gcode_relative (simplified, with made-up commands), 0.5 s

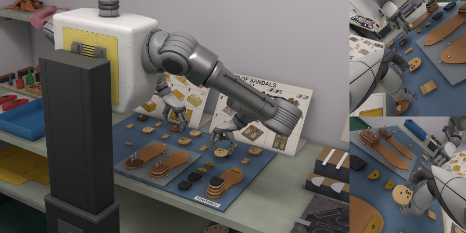R 495 -212 68, 0 -1 -100, 0 100 -1, 49, tips 13 16 134, 26 80 135, 7 81 136, -11 44 62. L 584 75 66, -1 -1 -100, 0 100 -1, 72, tips 11 -7 134, 26 -94 135, 7 -95 135, -11 -43 72. Base. Camera -1089 -947 989, 78 48 -41, 53 -85 3

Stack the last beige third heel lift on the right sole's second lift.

T1 G91 G1 X-76.1 Y93.4 Z11.7 A0.0 B0.0 C0.0 S34.2
T1 M100 (ring) 0.0 2.1 -1.1
T2 G91 G1 X67.8 Y28.1 Z-15.0 A0.0 B0.0 C0.0 S71.5
